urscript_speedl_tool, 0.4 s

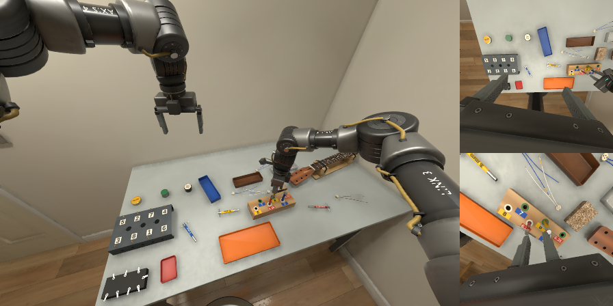R 215 603 442, 1 100 0, 37 0 93, 25. L -159 281 448, 0 100 0, 100 0 2, 110. Base. Camera 758, 0 65 76, 100 0 0

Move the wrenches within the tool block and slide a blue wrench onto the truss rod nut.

speedl(in_tool([0.005, -0.022, 0.007, 0.00, 0.00, -0.72]), a=5) # right
rq_move(197) # right
speedl(in_tool([0.000, 0.000, 0.000, 0.00, 0.00, 0.00]), a=5) # left
rq_move(0) # left
set_base([0.000, 0.000, 0.000])
